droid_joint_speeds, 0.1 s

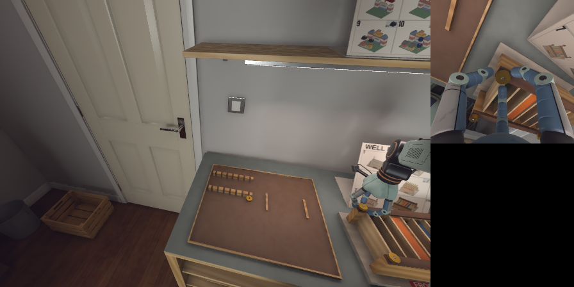R joints 23 41 74 2 61 61, 549 -234 992, -2 1 -100, 8 -100 -1, 37, tips 0 -26 147, 23 13 146, -23 13 146. Torso joints 307. Base. Camera 55 229 1574, 78 18 -60, 22 -98 0

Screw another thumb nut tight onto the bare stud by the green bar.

[0.00, 0.01, -0.01, 0.00, 0.01, 0.00, 0.74, 0.000, 0.000, 0.000, 0.000, 0.000, 0.000, 0.000, 0.000, 0.000, 0.000, 0.000, 0.000, 0.00]
